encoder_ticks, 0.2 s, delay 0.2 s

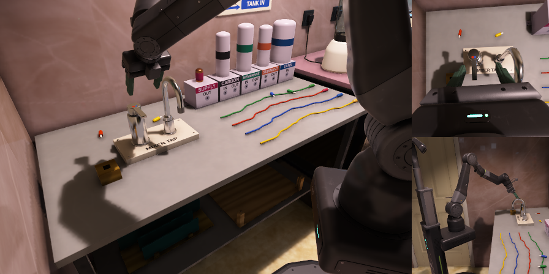R joints 2 35 86 -31 38 58, 655 -144 228, 41 -32 -85, -63 -78 0, 70. Torso joints 473. Camera 304 457 485, 23 -81 -54, -97 -26 -3
2068,2441,3025,1699,2476,2708,70,473

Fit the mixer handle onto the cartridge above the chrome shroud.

done
